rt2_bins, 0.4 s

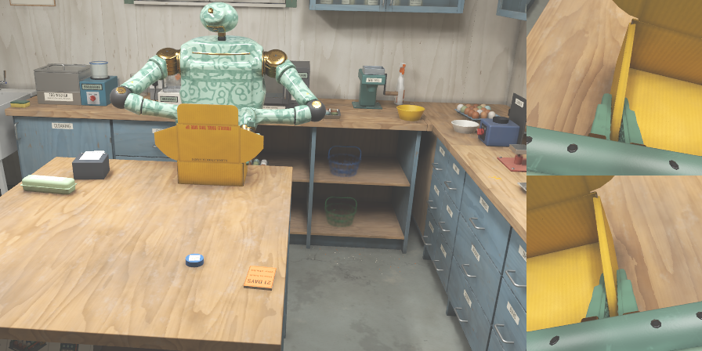R 432 -129 66, 67 -4 -74, -5 -100 1, 9. L 444 121 68, 69 -3 -73, -5 -100 0, 10. Base. Camera 2470 198 764, -94 0 -35, -1 100 2

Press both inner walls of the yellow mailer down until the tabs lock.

0 135 127 121 130 185 128 235 134 128 121 130 185 128 235 128 128 128
